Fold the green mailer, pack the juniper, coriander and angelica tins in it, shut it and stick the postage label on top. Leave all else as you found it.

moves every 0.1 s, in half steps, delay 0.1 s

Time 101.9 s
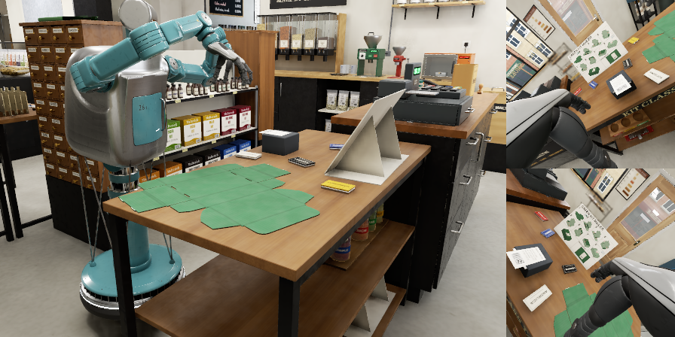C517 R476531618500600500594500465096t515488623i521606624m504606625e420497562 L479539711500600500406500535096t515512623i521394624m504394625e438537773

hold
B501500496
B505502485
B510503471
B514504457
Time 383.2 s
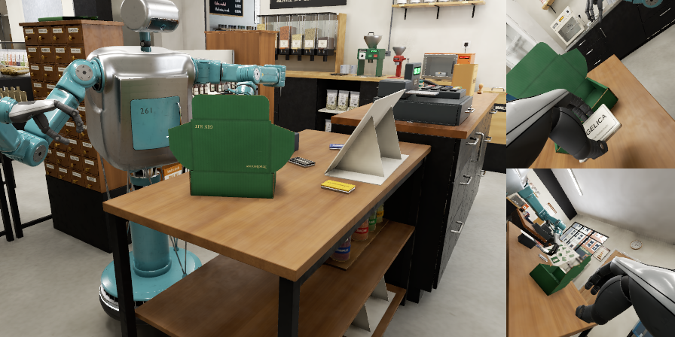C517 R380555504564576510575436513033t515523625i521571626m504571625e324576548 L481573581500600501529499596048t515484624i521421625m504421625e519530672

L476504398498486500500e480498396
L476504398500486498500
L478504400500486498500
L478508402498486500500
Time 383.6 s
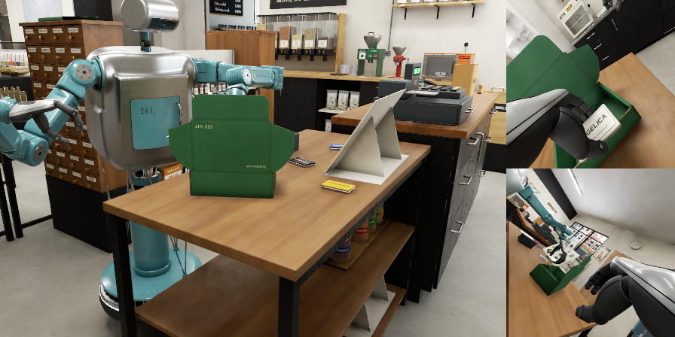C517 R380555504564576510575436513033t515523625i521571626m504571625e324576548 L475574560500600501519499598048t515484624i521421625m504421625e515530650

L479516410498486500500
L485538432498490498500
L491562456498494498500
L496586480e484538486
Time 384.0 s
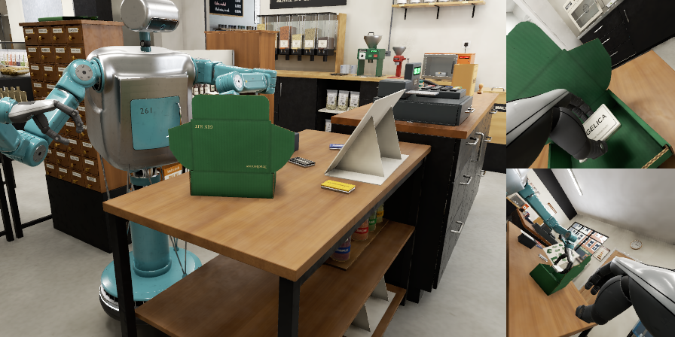C517 R380555504564576510575436513033t515523625i521571626m504571625e324576548 L471579543500600501511499599048t515484624i521421625m504421625e507532633

L500596494
L502582502
L502558502
L500536502
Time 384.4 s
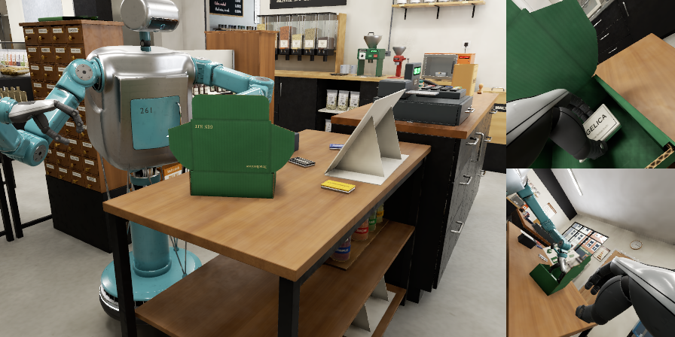C517 R380555504564576511575435513033t515523625i521571626m504571625e324576548 L471596542500600501510499599048t515484624i521421625m504421625e505541632

L500524500t501478495i500516497m500508498
L500514500t500492499i500505499m500503499
Lt500501500i500499500m500499500
Li500498500m500498500
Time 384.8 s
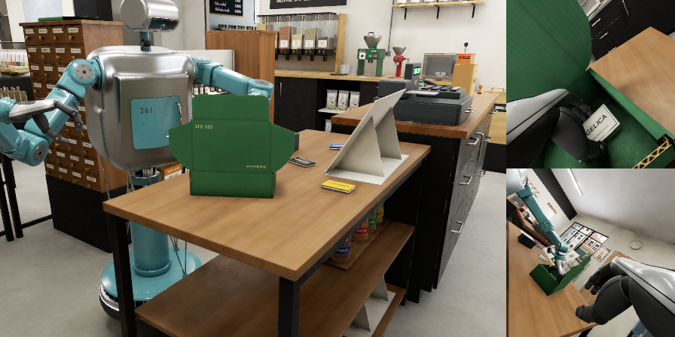C517 R380555504564576511575435513033t515523625i521571626m504571625e324576548 L471601542500600500510500599051t515486624i521420625m504420625e504544632

Lt500501500i500498500m500498500
Lt500501500i500498500m500498500
Lt500506500i500495500m500495500
Lt500507500i500495500m500495500
L502500500t500505500i500497500m500497500
Lt500501500i501500500
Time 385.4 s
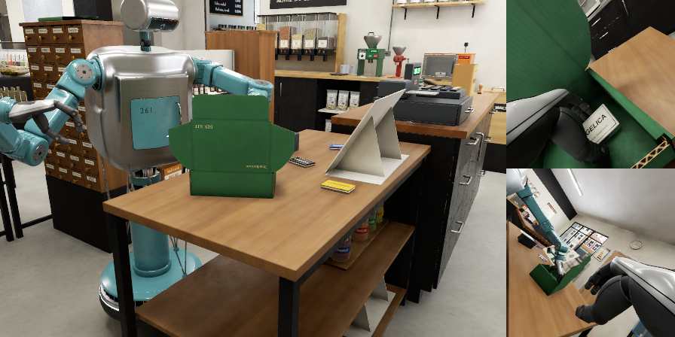C517 R380555504564576511575435513033t515523625i521571626m504571625e324576548 L471601542500600500510500599059t515490625i521415625m504416625e504544632

Li500501500
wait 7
L498498500
hold
hold
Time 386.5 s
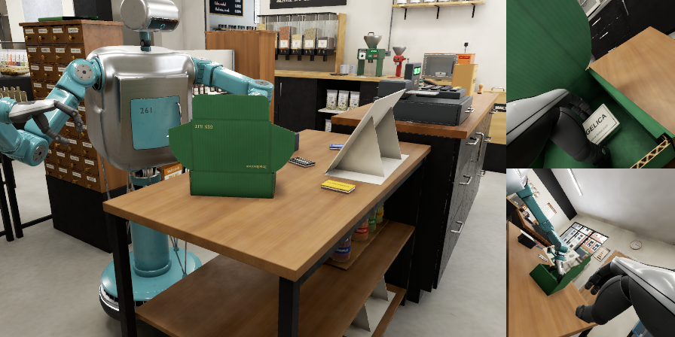C517 R380555504564576511575435513033t515523625i521571626m504571625e324576548 L471601542500600500510500599063t515492624i521414625m504414625e504544632

hold
L502462502500498500500t500499500i500501500
L502426506t501494500i500504500m500502500
L504410514t500498500i500502500e520450510
L502420526t500494500i500507500m500507500e522452518
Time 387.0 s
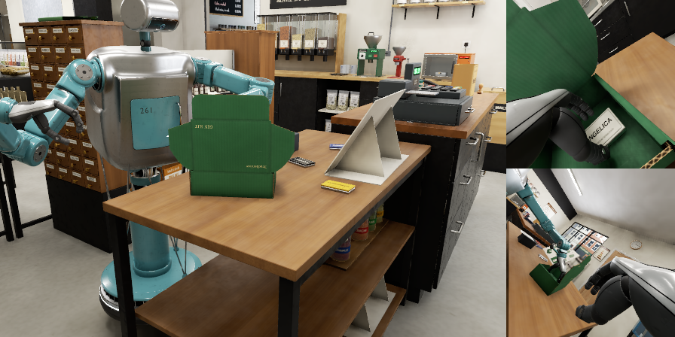C517 R380555504564576511575435513033t515523625i521571626m504571625e324576548 L471595542500600500509500600062t515492624i521415625m504414625e505540632

L503434544t500490500i500511500m500512500
L503450560t500489500i500512500m500512500
L505470576t500498500i500502500m500501500
L507484580t501489498i500507499m500503499
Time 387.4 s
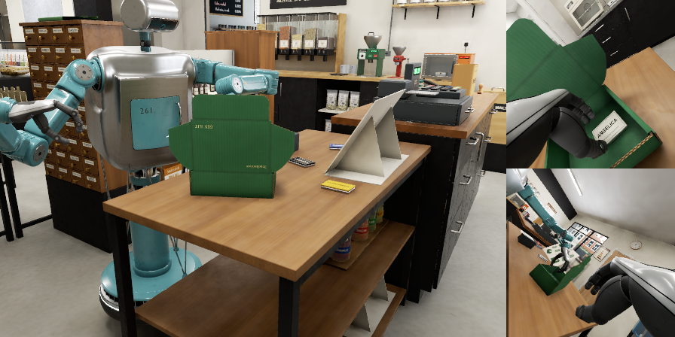C517 R380555504564576511575435513033t515523625i521571626m504571625e324576548 L472579551500600500509500600040t515481625i521427625m504426625e510532639

L505494554t500497500i500502500m500503500
L502500522t500498500m500502500
Lt500489497i500508498m500505499
Lt500499500i500501500m500501500
